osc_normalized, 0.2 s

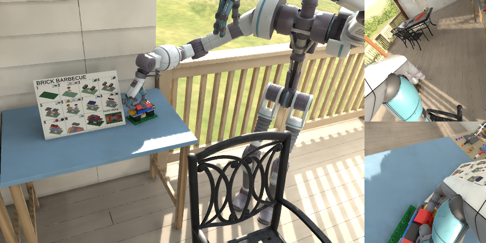R 520 -666 867, -19 4 -98, 95 -24 -19, 17, tips 24 32 133, 26 84 136, 9 55 81. L 683 -127 1478, 0 0 -100, -100 0 0, 119, tips 21 14 152, 30 -130 154, 6 -130 154. Base. Camera 1707 310 1803, -72 -41 -56, -53 84 7

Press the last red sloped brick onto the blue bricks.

[0.000, 0.000, 0.000, 0.000, 0.000, 0.000, 0.59, 0.000, -0.020, 0.000, -0.003, 0.011, -0.003, 0.000, 0.000, 0.000, 0.000, 0.000, 0.000, 0.000, 0.000, 0.000, -1.00, 0.000, 0.000, 0.000, 0.000, 0.000, 0.000, 0.000, 0.000, 0.000, 0.000, 0.000, 0.000]
